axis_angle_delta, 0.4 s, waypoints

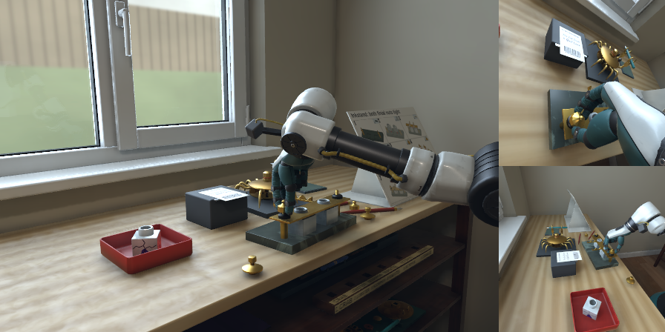R 509 -506 89, 0 1 -100, 50 -86 -1, 18, tips 13 29 124, 24 63 125, 6 60 124, -9 41 57, -21 41 51. Base. Camera 340 273 317, 30 -94 -18, -95 -30 -2

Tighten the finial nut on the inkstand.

position: 0.3 0.0 0.1; rotation: -0.01 0.01 -1.00 51.8; gripper: 0.3; thumb: 0.2 0.7 -0.2; index: -0.1 -0.3 -0.1; middle: 0.0 -0.1 0.0; ring: -0.1 0.0 0.0; little: 0.0 0.1 0.0
base: 0.0 0.0 0.0
